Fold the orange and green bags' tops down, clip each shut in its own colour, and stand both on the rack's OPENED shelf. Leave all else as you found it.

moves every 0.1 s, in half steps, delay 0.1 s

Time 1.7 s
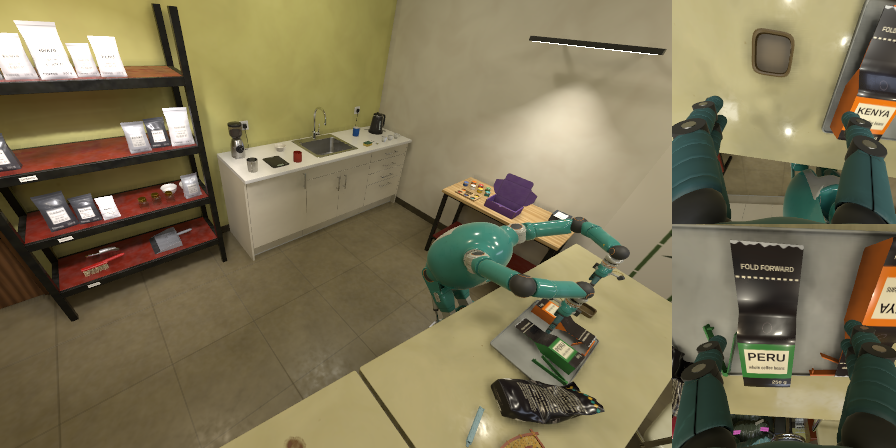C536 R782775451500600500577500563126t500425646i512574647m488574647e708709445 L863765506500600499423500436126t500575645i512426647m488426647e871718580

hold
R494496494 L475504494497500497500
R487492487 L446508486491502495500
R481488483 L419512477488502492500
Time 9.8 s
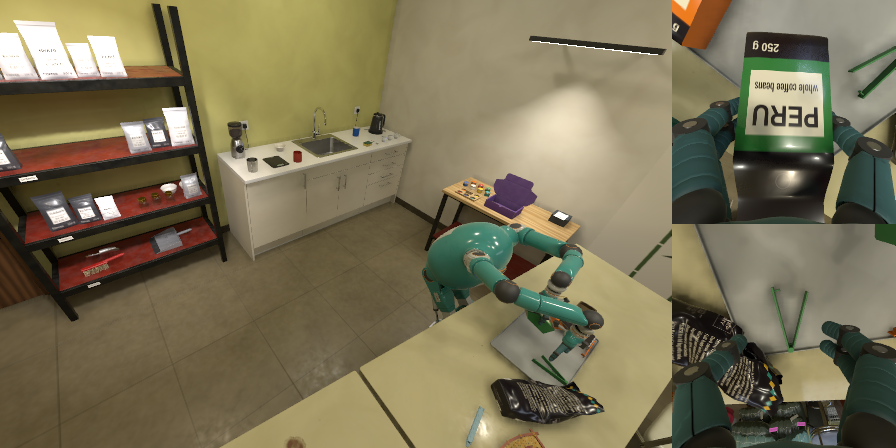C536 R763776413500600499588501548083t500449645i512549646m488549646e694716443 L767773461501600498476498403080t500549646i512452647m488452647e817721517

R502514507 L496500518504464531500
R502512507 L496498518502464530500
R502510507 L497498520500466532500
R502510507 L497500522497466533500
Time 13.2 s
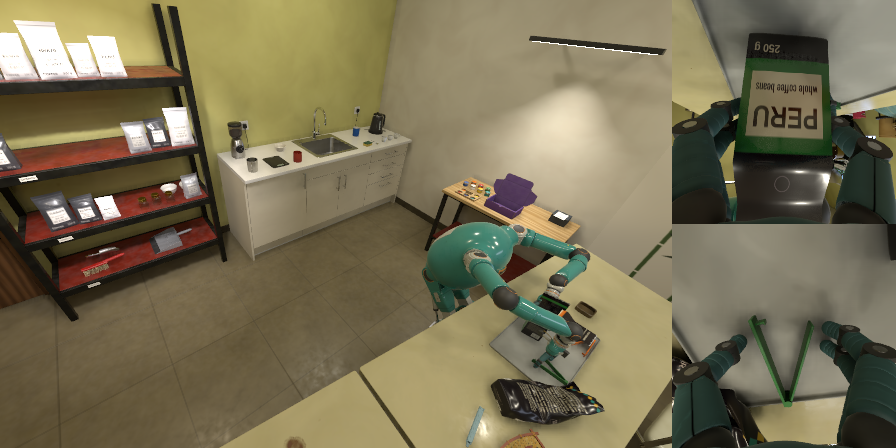C536 R763802419500600500588500547083t500449645i512549646m488549646e695724440 L775787460452562438577497437076t500547646i512454646m488454646e862746542

hold
Rt500509500i500491500m500491500
Rt500513500i500488500m500488500
Ri500488500m500488500
Ri500488500m500488500
Rt500510500i500488500m500488500
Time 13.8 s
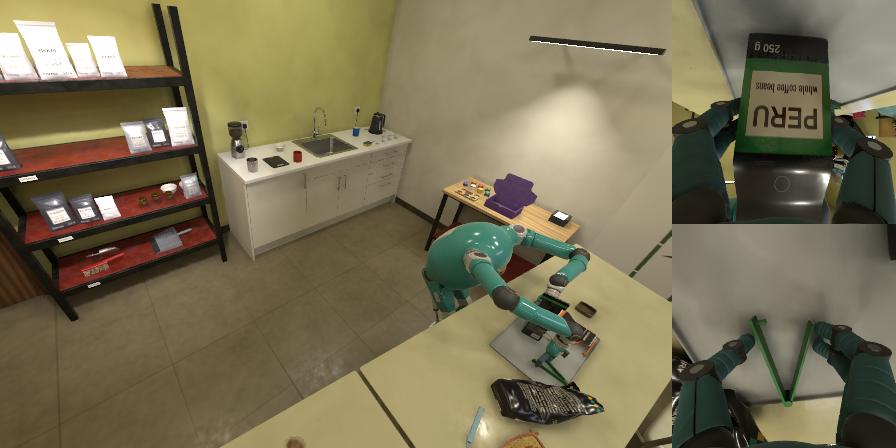C536 R763802419500600500588500547062t500460646i512539647m488539647e695724440 L775787460452562438577497437076t500547646i512454646m488454646e862746542

Rt500511500i500488500m500488500
Rt500512500i500488500m500488500
Rt500512500i500490500m500490500
Rt500505500i500495500m500495500
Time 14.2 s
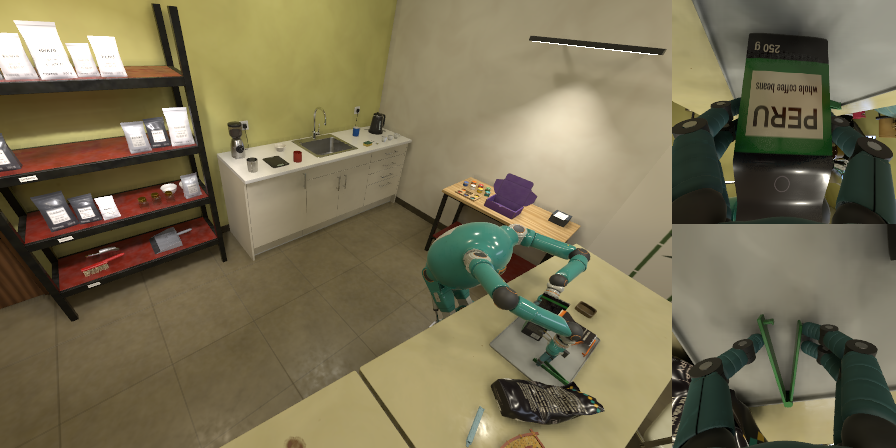C536 R763802419500600500588500547037t500471646i512525647m488525647e695724440 L775787460452562438577497437076t500547646i512454646m488454646e862746542

Rt500505500i500496500m500496500
Rt500503499i500497499
Rt500506498i500495499m500495499
Rt500502500i500499500m500499500
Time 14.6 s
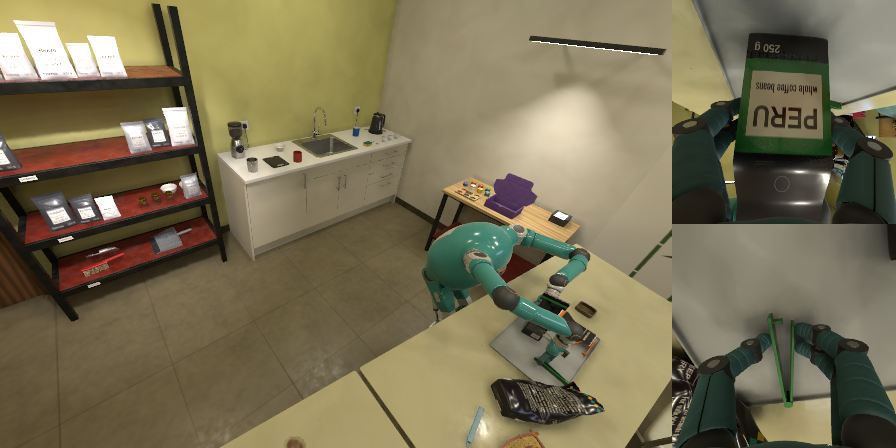C536 R763802419500600500588500547024t500478646i512519647m488519647e695724440 L775787460452562438577497437076t500547646i512454646m488454646e862746542

Rt500504499i500497499m500497499
Rt500499500i500500501m500501500
Rt500499501i500501501
Rm500502501
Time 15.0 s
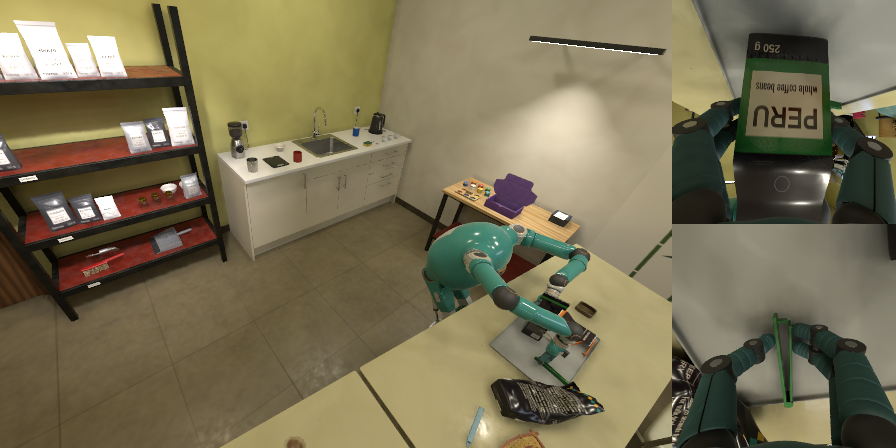C536 R763802419500600500588500547017t500482644i512517646m488516646e695724440 L775787460452562438577497437076t500547646i512454646m488454646e862746542

Rt500503501i500495500m500496501
Rt500505500m500496500
Rt500506500i500494500m500494500
Rt500501500i500499500m500494500
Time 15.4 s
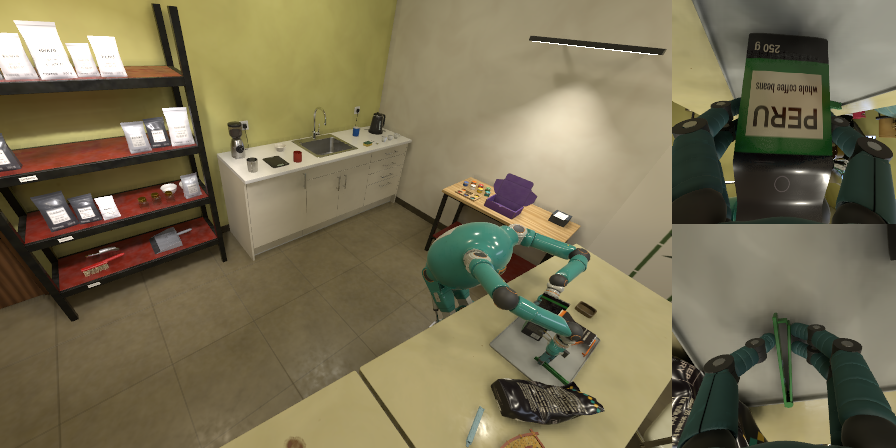C536 R763802419500600500588500547014t500483646i512514647m488515647e695724440 L775787460452562438577497437076t500547646i512454646m488454646e862746542

Rt500503499i500497499m500498499
Rt500506497i500495498m500496498
Rt500508497i500494498
Ri500494498m500495498
hold
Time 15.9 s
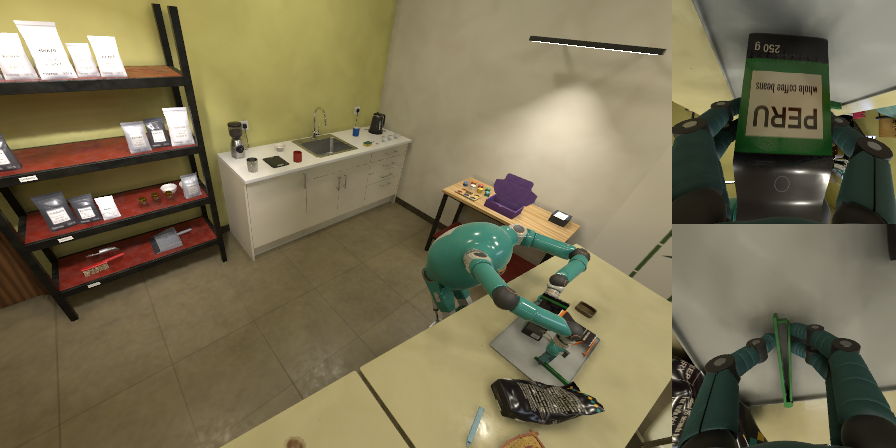C536 R763802419500600500588500547013t500484646i512514647m488514647e695724440 L775787460452562438577497437076t500547646i512454646m488454646e862746542

hold
R501478498
R500454500
R499432502498500499500e490472511
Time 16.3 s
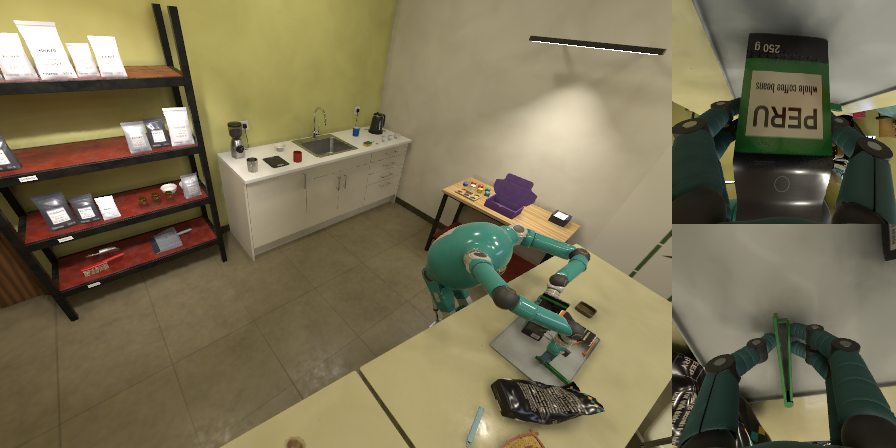C536 R763799419500600500588500547012t500484645i512514647m488514647e694723440 L775787460452562438577497437076t500547646i512454646m488454646e862746543

R498420506
R499410508498498499500
R499406510498496499500
R497402509498496499500
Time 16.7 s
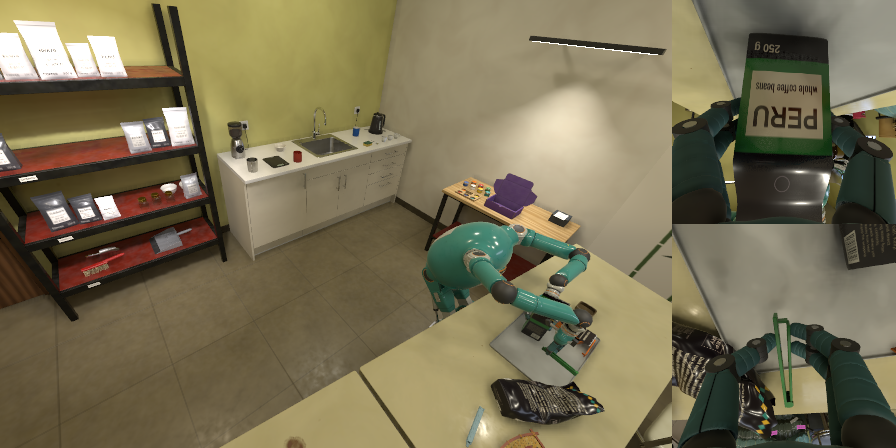C536 R763781420501600499588500548012t500484645i512514647m488514647e692718443 L775787460452562438577497437076t500547646i512454646m488454646e862746543

R496402511498496499500
R498402512498496499500e499468516
R497404514496496499500e501466517
R495406521495494496500e494470517
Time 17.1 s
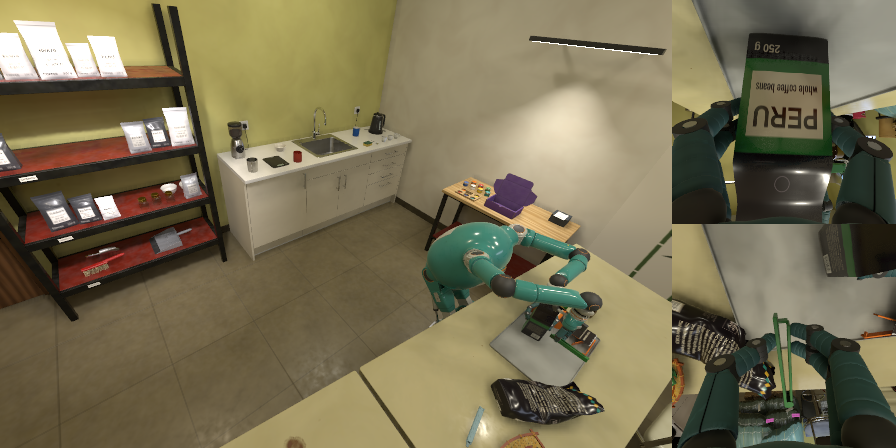C536 R762759423502600497586500550012t500484645i512513647m488514647e690712446 L775787460452562438577497437076t500547646i512454646m488454646e862746543

R490414537491488495500e483484513
R484438560484480490500e461502510
R477464579482472485500e442518508
R472482588481470483500e438528508
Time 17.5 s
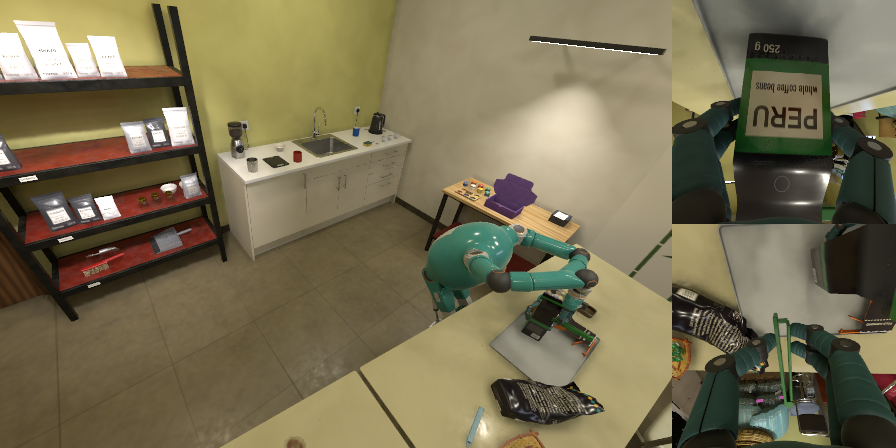C536 R760743434509599488580500560012t500484645i512513647m488514647e686708449 L775787460452562438577497437076t500547646i512454646m488454646e862746542

R471490585482472483500e443526512
R476488570487478487500e458518511
R483486549492486491500e477510507
R492492525
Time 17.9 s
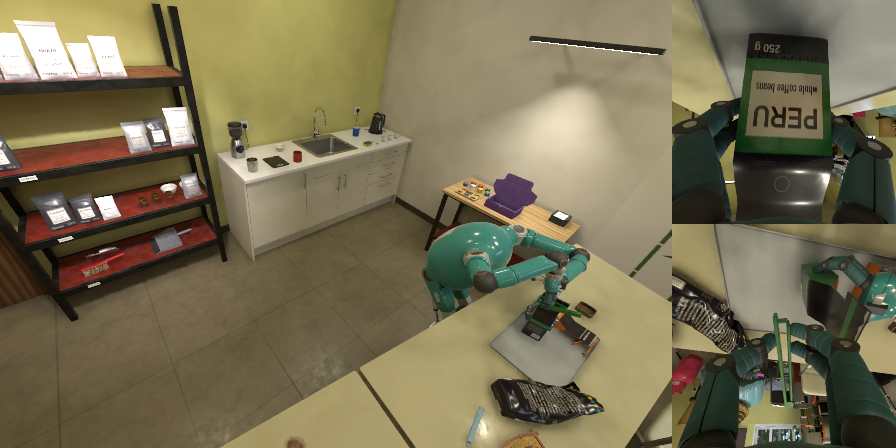C536 R754740450523595479567500574012t500484645i512513647m488514647e674713451 L775787460452562438577497437076t500547646i512454646m488454646e862746542

hold
hold
hold
hold
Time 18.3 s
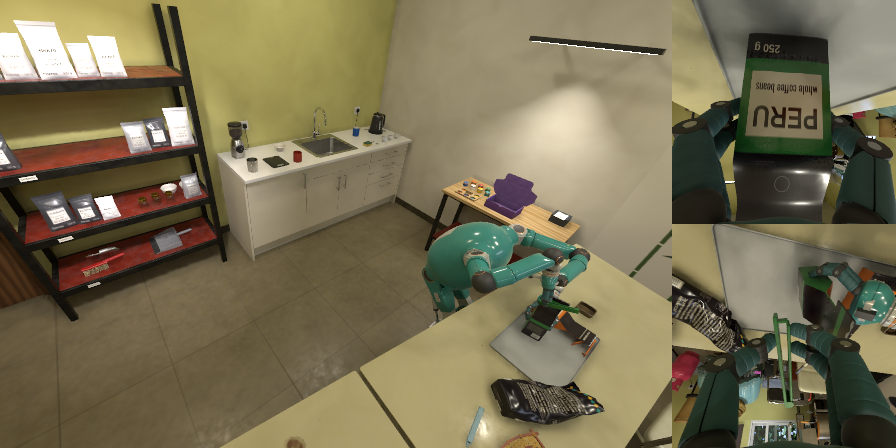C536 R754739452524595479566500575012t500484645i512513647m488514647e672714451 L775787460452562438577497437076t500547646i512454646m488454646e862746542

hold
R501500498
hold
R501500498
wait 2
R507506517
R514510534
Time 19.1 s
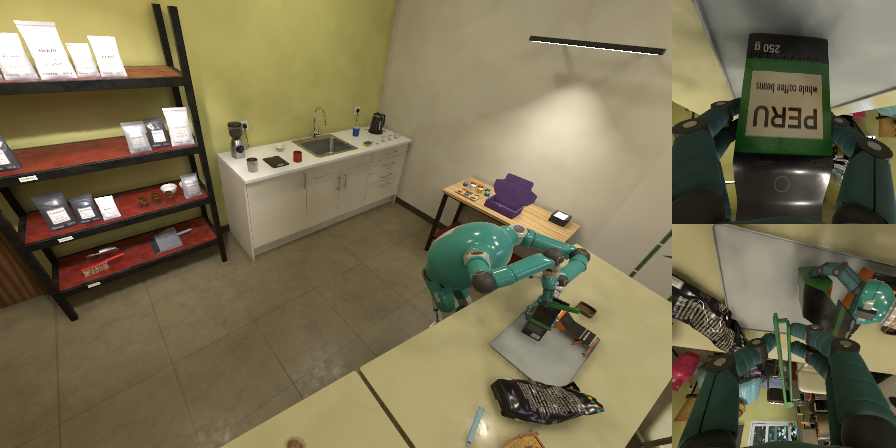C536 R754739452524595479566499575012t500484645i512513647m488514647e672714451 L775787460452562438577497437076t500547646i512454646m488454646e862746542

R517510544501502503500
R518512546
R519516544
R519516538502500501500
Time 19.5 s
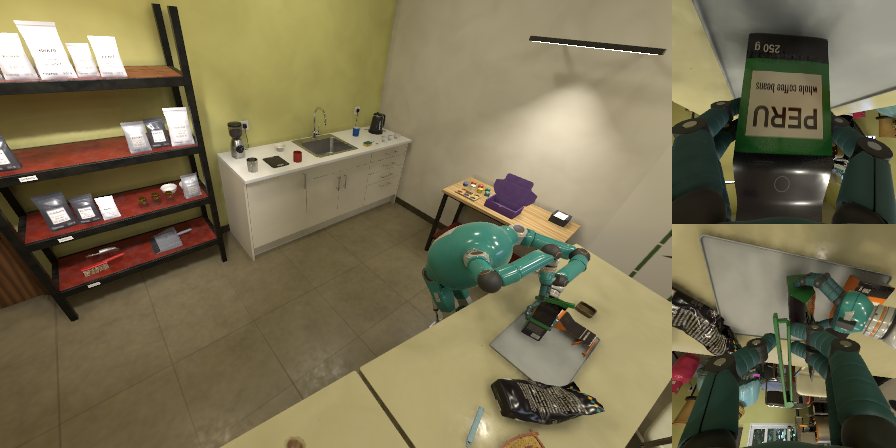C536 R757741462523595479567500574012t500484645i512513647m488514647e677711451 L775787460452562438577497437076t500547646i512454646m488454646e862746542

R517518531
R516522522502500501500
R514522515
R511520512
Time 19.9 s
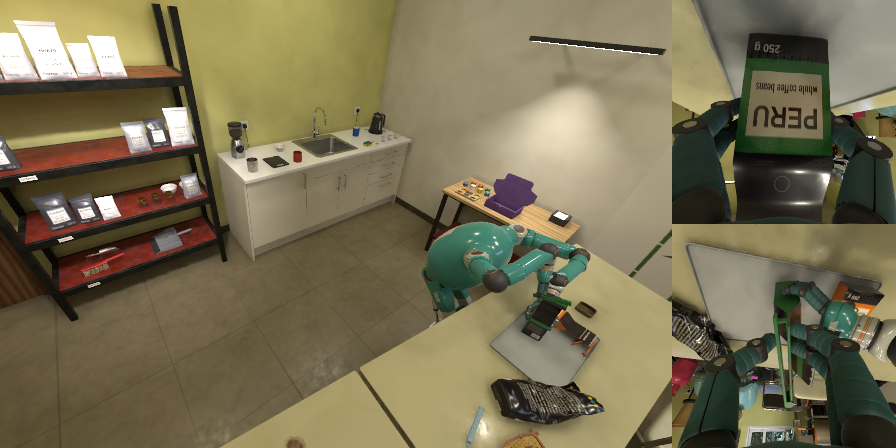C536 R761746468523595480567500574012t500484645i512513647m488514647e682709450 L775787460452562438577497437076t500547646i512454646m488454646e862746542

R506514506
hold
hold
hold
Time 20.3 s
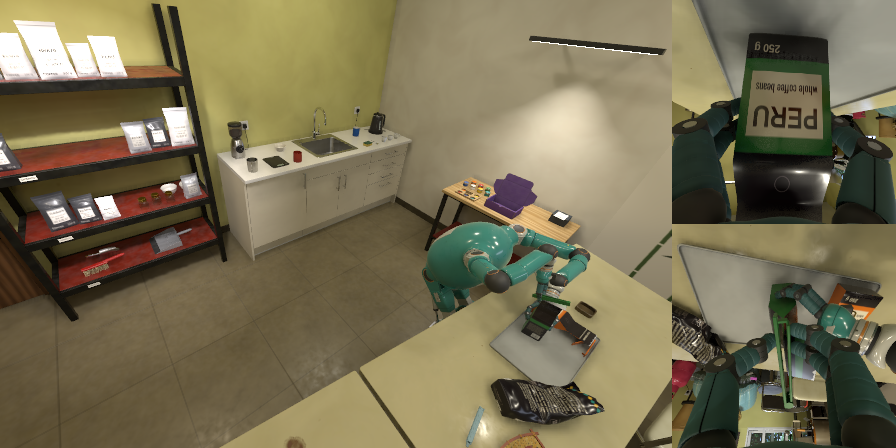C536 R762748470523595480567500574012t500484645i512513647m488513647e684709449 L775787460452562438577497437076t500547646i512454646m488454646e862746542

R501506498502500501500
R501512496
R501516496502500501500
R501516496502498501500
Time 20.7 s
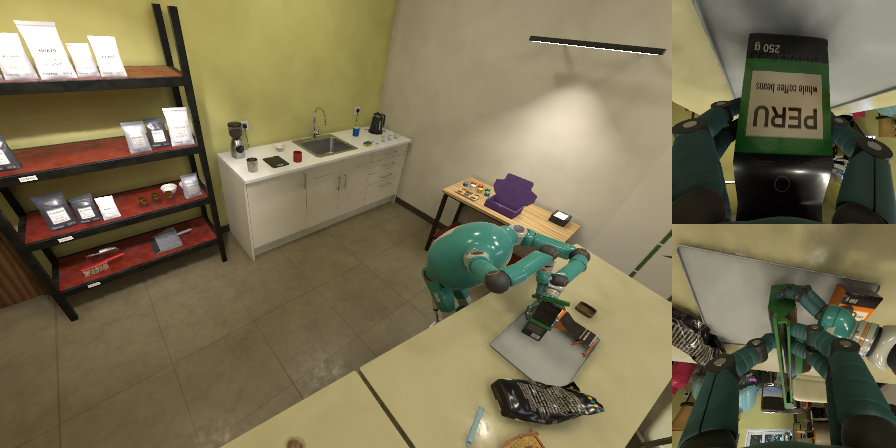C536 R762749470522596481567499574012t500484645i512513647m488514647e684710449 L775787460452562438577497437076t500547646i512454646m488454646e862746542

hold
R501504498502500501500
hold
hold
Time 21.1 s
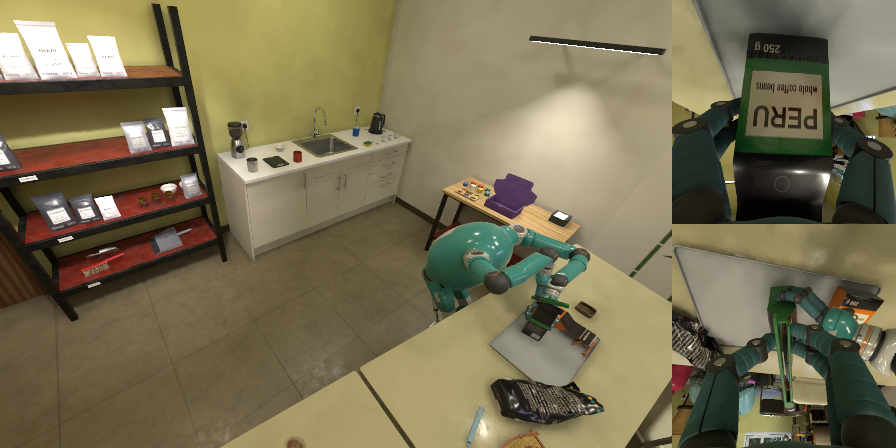C536 R762751469522596483566498575012t500484646i512513647m488514647e683711448 L775787460452562438577497437076t500547646i512454646m488454646e862746542

R504506493499500502500
R510512491
R512516489502500505500e513496498
R512514489508500509500
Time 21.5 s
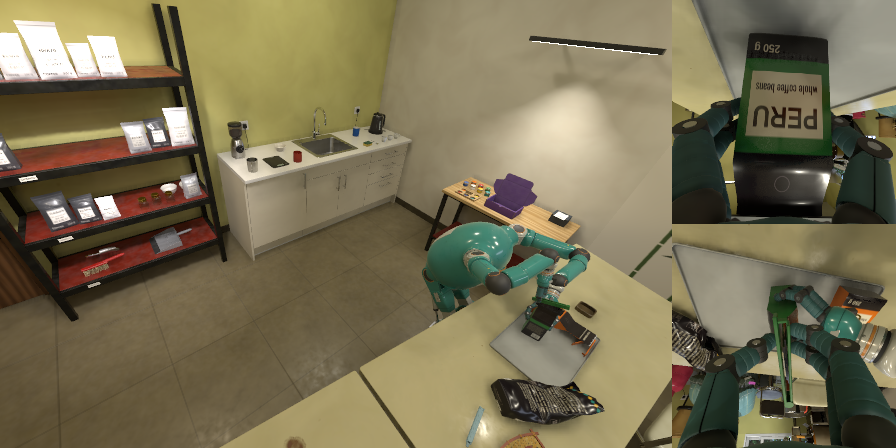C536 R764753468521596483566499575012t500484646i512513647m488514647e685711448 L775787460452562438577497437076t500547646i512454646m488454646e862746542

R510512491509500511500
R507512492511500512500
R506512496511500512500
R505510498511500512500
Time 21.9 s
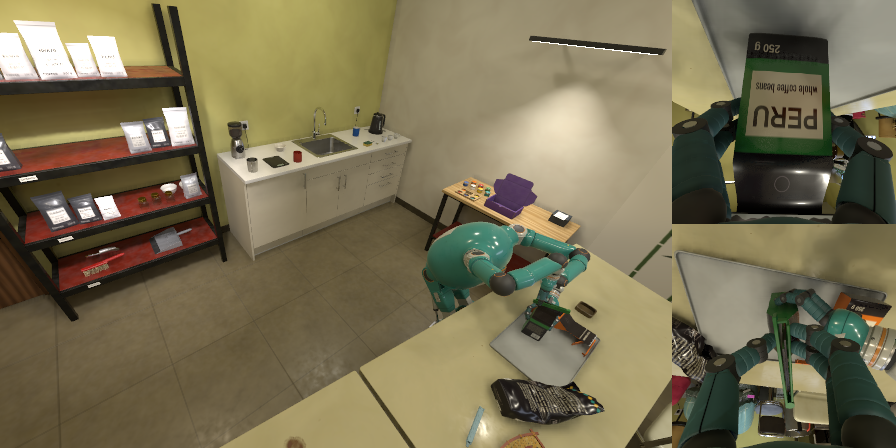C536 R765755467512599490567499575012t500484646i512513647m488514647e689710447 L775787460452562438577497437076t500547646i512454646m488454646e862746542

R504510495511500512500
R504512495511500512500
R503510497511500512500
R503508497511500512500
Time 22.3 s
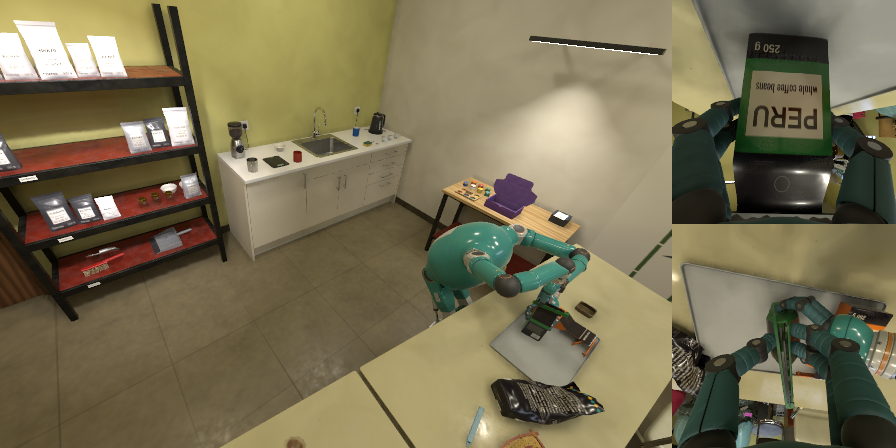C536 R766758466503600498567500575012t500484646i512513647m488514647e693711446 L775787460452562438577497437076t500547646i512454646m488454646e862746542

R501506496
R501502498501500503500
R500500500
hold
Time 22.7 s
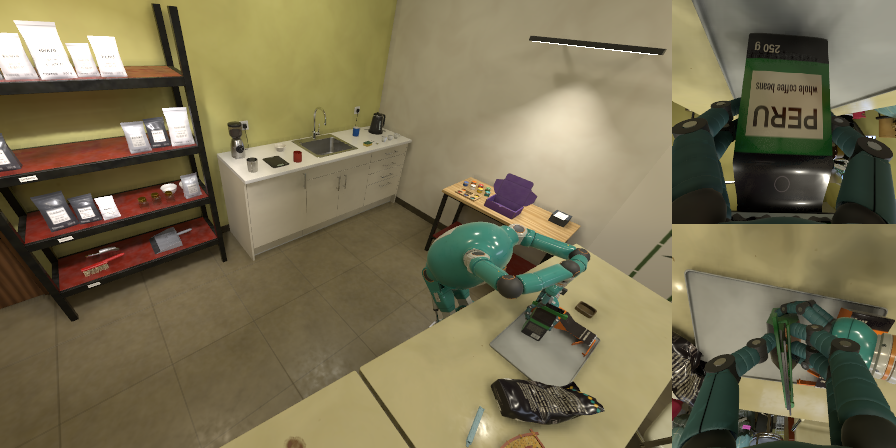C536 R766758466498600501566500575012t500484646i512513647m488514647e696712445 L775787460452562438577497437076t500547646i512454646m488454646e862746542

hold
Rt500509497i500492497m500493498
Rt500517493i500485494m500486495
Rt500526486i500478489m500479490
Rt500526485i500479490m500479490
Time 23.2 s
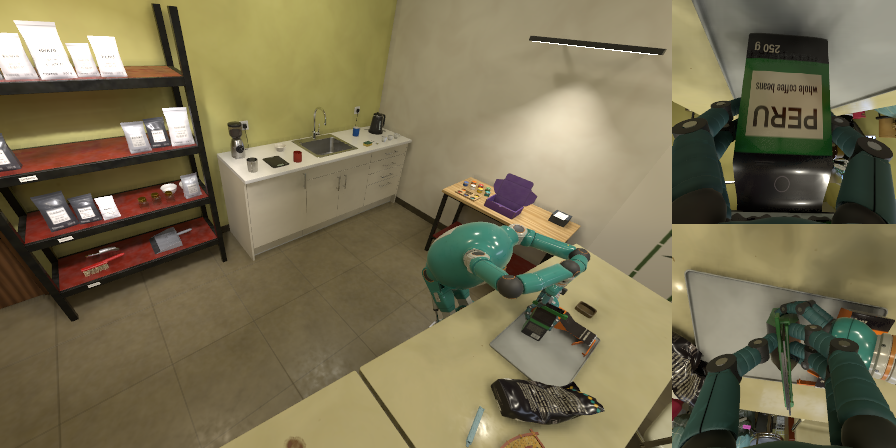C536 R766759466498600501566500575007t500487645i512511646m488511646e696711445 L775787460452562438577497437076t500547646i512454646m488454646e862746542

Rt500526485
hold
Rt500520490i500484493m500484493 Lt500491499i500508500m500508500
Rt500507497i500494498m500494498 Lt500497500i500503500m500503500
Rt500499500i500501500m500501500 Lt500501500i500499500m500499500
Rt500498500i500502500m500502500 Lt500502500i500498500m500498500
Rt500497500i500503500m500503500 Lt500503500i500497500m500497500
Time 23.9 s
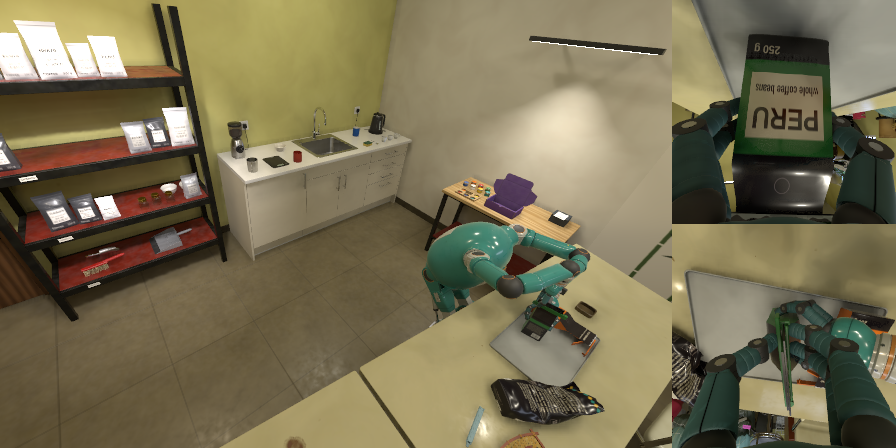C536 R766759466498600501566500575010t500486645i512512646m488513647e696712445 L775787460452563439577497437080t500550645i512452646m488452646e862746542

Rt500496500i500504500m500504500 Lt500503500i500497500m500497500
Rt500488500i500514500m500513500 Lt500511500i500488500m500488500
Rt500487500i500515500m500514500 Lt500519499i500479499m500480499
Lt500526497i500479500m500480500
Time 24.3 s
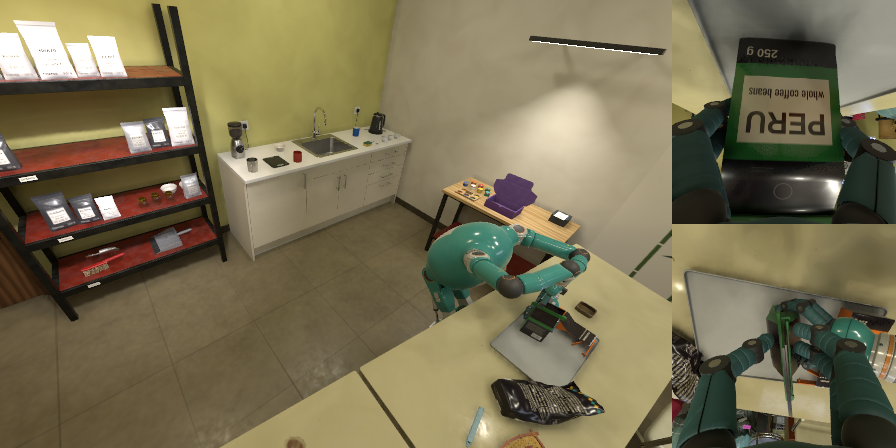C536 R766759466498600501566500575026t500478645i512521646m488521647e696711445 L775788459452563439578497437098t500559645i512443647m488443647e862746542

Lt500516499i500489500m500489500
Ri500502500 Lt500504500i500495500m500494500
Lm500498500
Rt500499501 Lt500497501i500499500
Lt500499501
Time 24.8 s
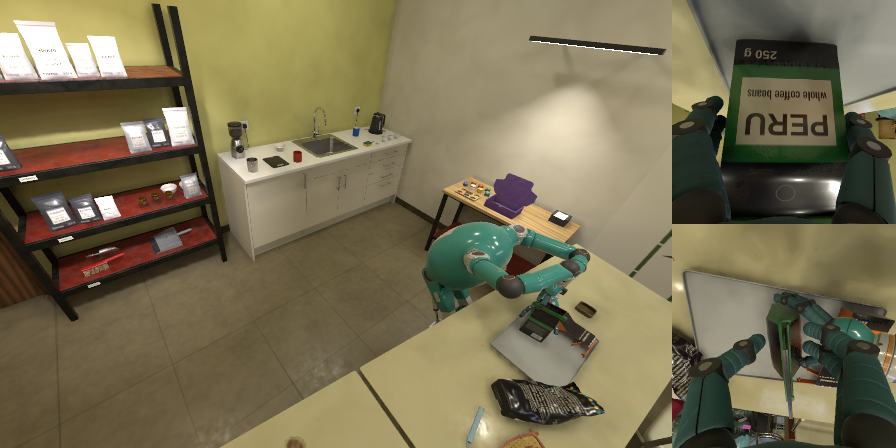C536 R766759466498600501566500575041t500470645i512529646m488529647e696711445 L775788459452563439578497437126t500576645i512426646m488426646e862746542

hold
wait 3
Lt500499500
R500498500 L504494506
R500494500 L516480520
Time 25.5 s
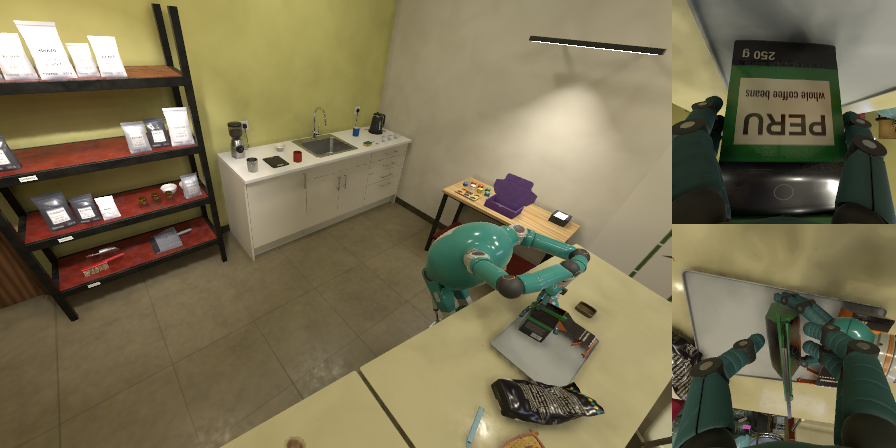C536 R766759466498600501566500575042t500470646i512529646m488529647e696711445 L775788460452563439577497437126t500575645i512426646m488425646e862746542

R500488500 L527466532e525472538
R500484500 L533458541e526460547
R500480500 L534456543501498498500
R500478500 L536454544503496499500
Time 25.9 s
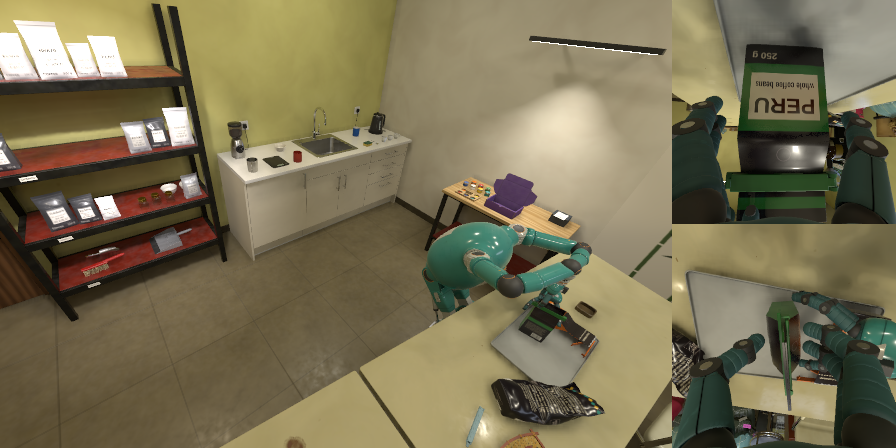C536 R766756466498600501566500575042t500470646i512529646m488529647e696711445 L781780467453563438578497437126t500575645i512426646m488425646e866741550

R500478500 L539462541510490495500
R500478500 L541474529519478487500
R500478500 L537488515525468483500
R501478498 L532498505529464484500e475450479
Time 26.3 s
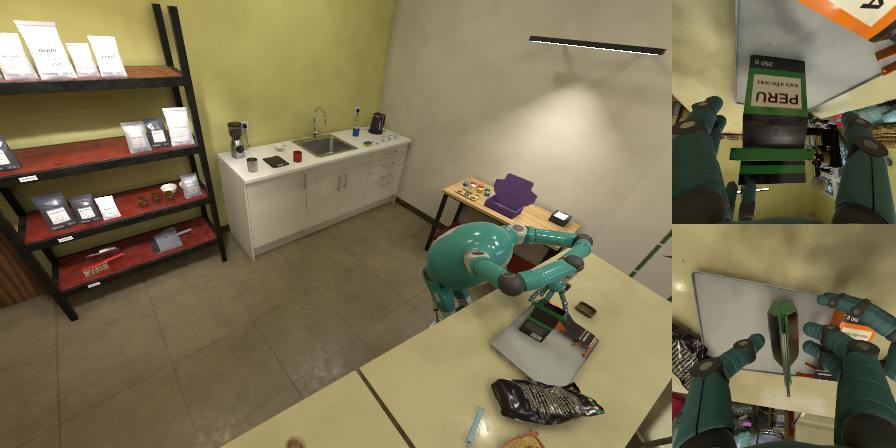C536 R766751466498600501566500575042t500470646i512529646m488529647e697709446 L790773475464571440585498447126t500575645i512426646m488425646e869732558

R501476498 L530504500532464486500e470450471
R503476499 L530504498532464488500
R503474499 L530502498533464490500
R504476495 L530506498535464491500
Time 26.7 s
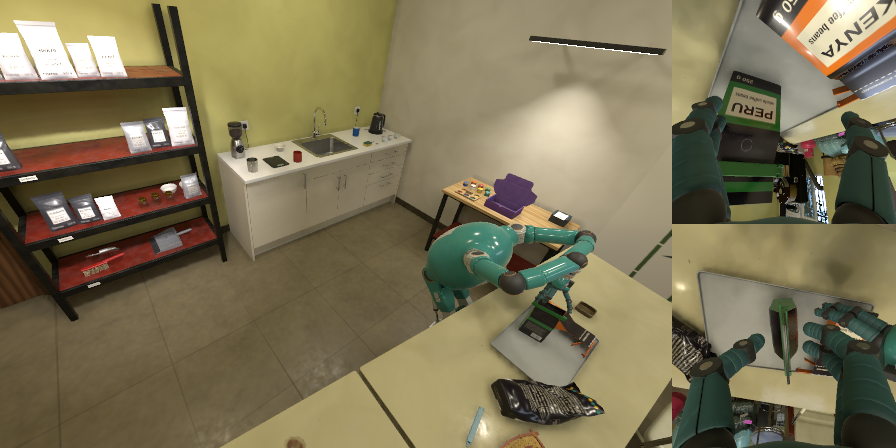C536 R766745466498600501567500575042t500470646i512529646m488529647e698708447 L797774475487587452596499471126t500575645i512426646m488425646e863722553

R507476492 L530504498534464493500
R510478489 L530504498533464496500
R513480486 L530506498534464499500
R517484481 L533506496535464501500
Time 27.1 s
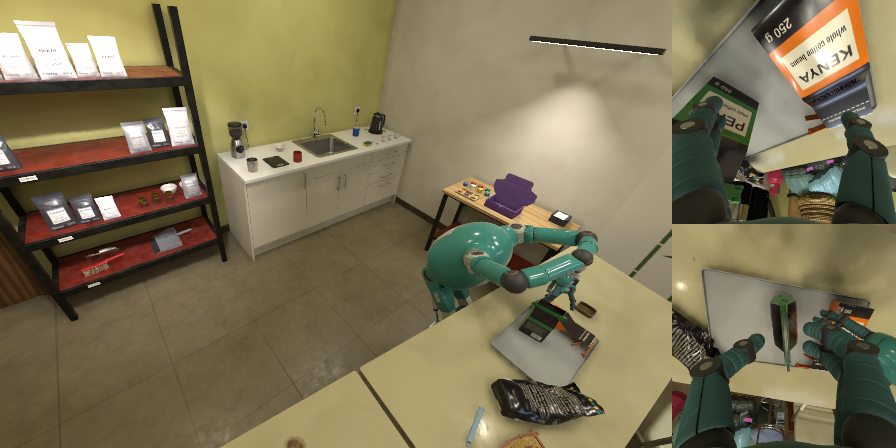C536 R768740464498600502567500575042t500470646i512529646m488529647e700706447 L804775475500597474600500498126t500575645i512426646m488425646e857718546

R518490479e513492505 L533506496535464503500
R518494479 L533506496532464505500
R517496481 L532506498533464507500
R517498482 L535506497532464511500
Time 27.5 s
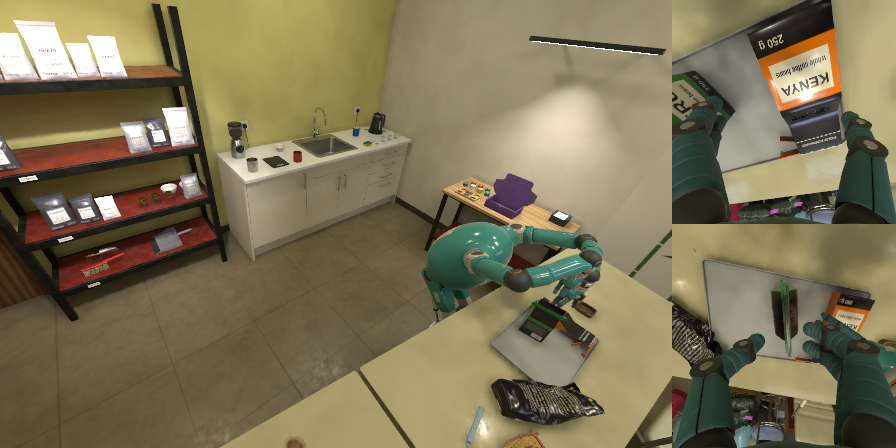C536 R772738459498600501566500575042t500470646i512529646m488529647e703705448 L812777476500600500597500526126t500575645i512426646m488425646e852719540

R514500484 L535506497530466512500
R513498487 L532508498529466514500
R510498489 L530506500527470513500
R508498490 L523506500520478511500
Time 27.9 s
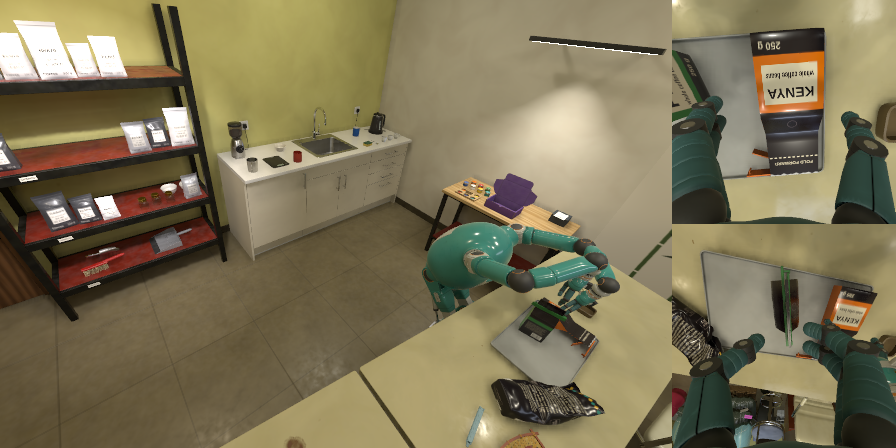C536 R775738456498600501566500575042t500470646i512529646m488529647e706705448 L819778476486597522586501550126t500575645i512426646m488425646e850723535

R504500493 L515504499512484508500
R503500499 L506502500
hold
hold
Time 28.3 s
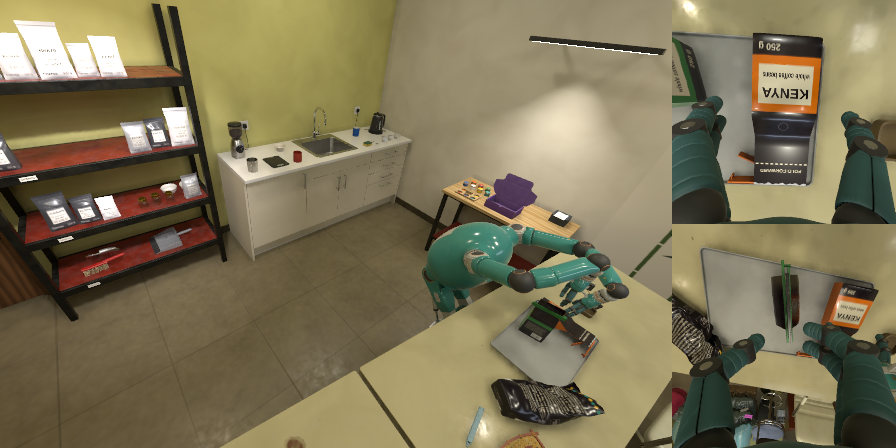C536 R776738455498600501567500575042t500470646i512529646m488529647e707705448 L821779476479594527581501558126t500575645i512426646m488425646e849727533

hold
hold
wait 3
L496520505
L492542512499500502500
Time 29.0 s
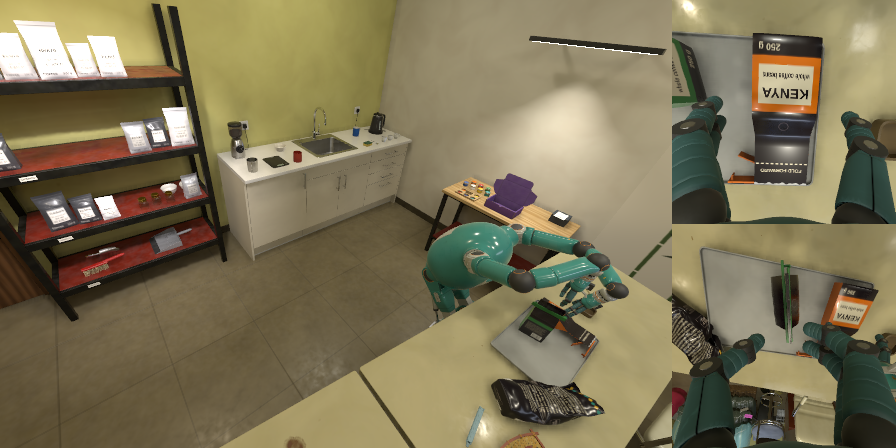C536 R776738455498600501566500575042t500470646i512529646m488529647e707705448 L821779476479594527581501558126t500575645i512426646m488425646e849727533

L490554516
L490556518499500502500
L488552517
L489548515
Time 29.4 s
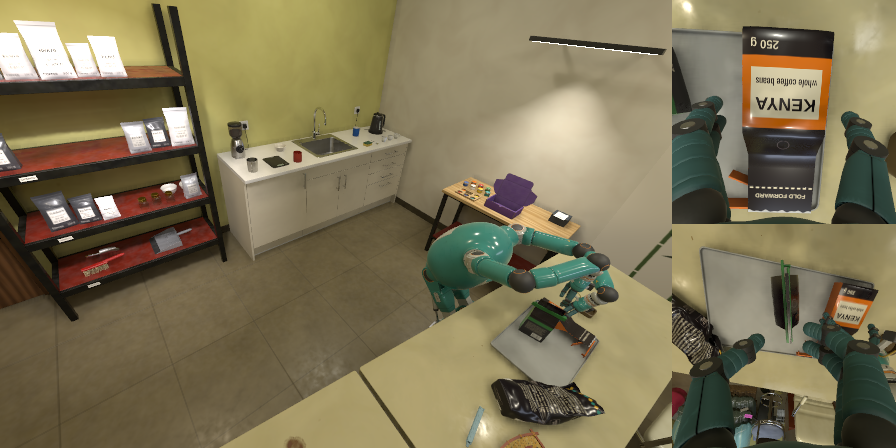C536 R776738455498600501566500575042t500470646i512529646m488529647e707705448 L819791480478594527581502558126t500575645i512426646m488425646e853731535

L492538510
L493528508
L496514505
hold
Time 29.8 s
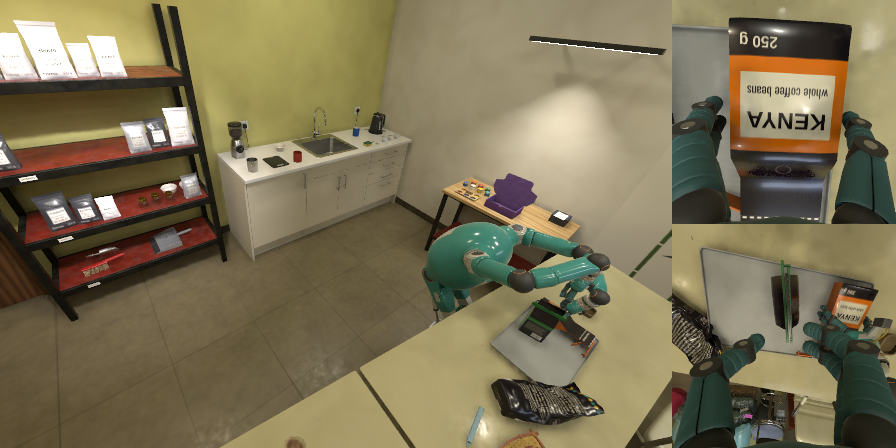C536 R776738455498600501566500575042t500470646i512529646m488529647e707705448 L817798482478594527581502558126t500575645i512426646m488425646e855735536

hold
R499500502
R500498500t500496500i500504500m500504500 Lt500496500i500505500m500505500
R501492496500496500500t500488500i500513500m500513500 Lt500495500i500506500m500506500
R500484494500494500500t500481500i500520500m500520500 Lt500495500i500505500m500506500
R501478492500492500500 Lt500496500i500505500m500505500
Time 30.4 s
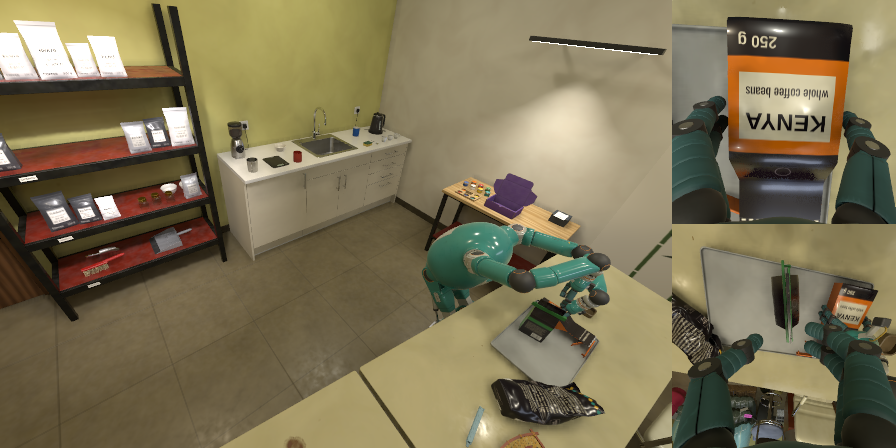C536 R776737455498600501566500575050t500465646i512533647m488533647e708705448 L817798482478594527581503558124t500571646i512430647m488430646e855735536

R502472488500490500500 Lt500496500i500505500m500506500
R503468484500486500500 Li500505500m500505500
R505464480500484500500i500501500m500501500 Lt500497500i500505500m500505500
R509462480500482500500e517482512 Lt500497500i500505500m500505500
